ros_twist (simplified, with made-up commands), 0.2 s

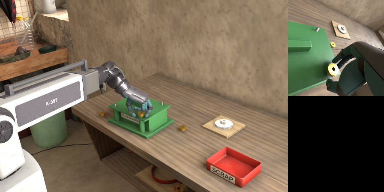R 664 -14 104, 0 0 -100, 60 -80 0, 38, tips 15 22 122, 24 78 123, 6 73 123, -8 32 78, -18 32 70. Base. Camera -258 -791 743, 70 57 -42, 60 -79 -7

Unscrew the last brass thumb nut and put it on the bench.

twist: {linear: {x: 0.025, y: 0.004, z: 0.002}, angular: {x: 0.00, y: 0.00, z: 0.00}}
gripper: {position: 0.037}
thumb: {thumb_x: 0.000, thumb_y: 0.000, thumb_z: 0.000}
index: {index_x: -0.001, index_y: -0.023, index_z: 0.000}
middle: {middle_x: 0.000, middle_y: 0.000, middle_z: 0.000}
ring: {ring_x: 0.000, ring_y: 0.000, ring_z: 0.000}
little: {little_x: 0.000, little_y: 0.000, little_z: 0.000}
cmd_vel: {linear: {x: 0.000, y: 0.000}, angular: {z: 0.00}}
